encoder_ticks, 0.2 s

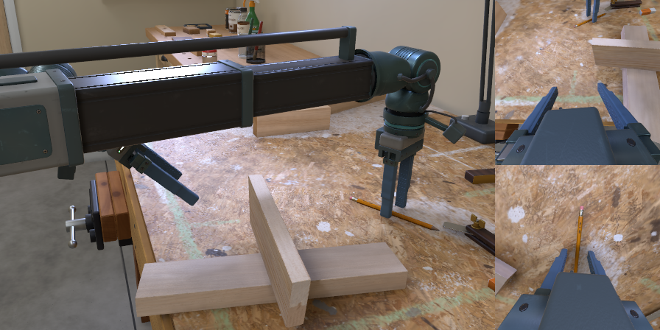R joints 35 189 180 0 -89 -108, 686 -608 900, 1 0 -100, 96 -29 1, 40. L joints -53 27 48 -13 -47 18, 466 -318 970, 54 -45 -71, -65 -76 -1, 80. Torso joints 650. Camera -120 -729 1304, 82 41 -39, 45 -89 0
2442,189,180,2050,1031,823,40,1443,27,48,1898,1516,2251,80,650

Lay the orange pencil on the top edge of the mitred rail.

2441,189,180,2050,1031,823,40,1444,27,48,1897,1517,2251,80,643
